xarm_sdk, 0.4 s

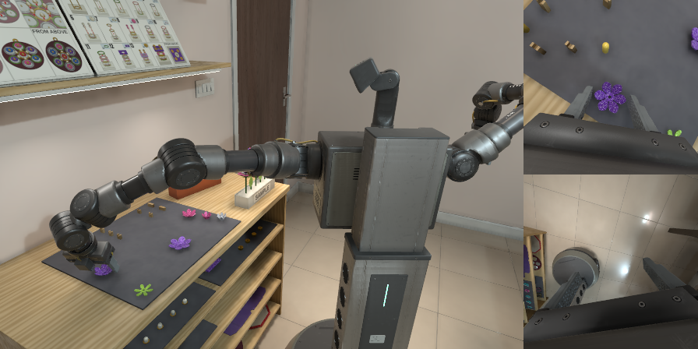R 361 -520 184, 0 0 -100, 0 -100 0, 110. L -140 816 32, 47 -4 -88, -9 -100 0, 63. Base. Camera -932 370 654, 92 -1 -38, -1 -100 1
right.set_servo_cartesian([360.6, -519.9, 183.9, -180.0, 0.0, 0.0])
right.set_gripper_position(850)
left.set_servo_cartesian([-140.1, 816.5, 31.9, -179.8, -28.0, -5.0])
left.set_gripper_position(490)
base.move(0.0, 0.0, 0.0)

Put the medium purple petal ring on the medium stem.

right.set_servo_cartesian([360.9, -520.1, 183.7, -180.0, 0.0, 0.0])
left.set_servo_cartesian([-139.8, 816.6, 24.7, -179.8, -27.9, -5.0])
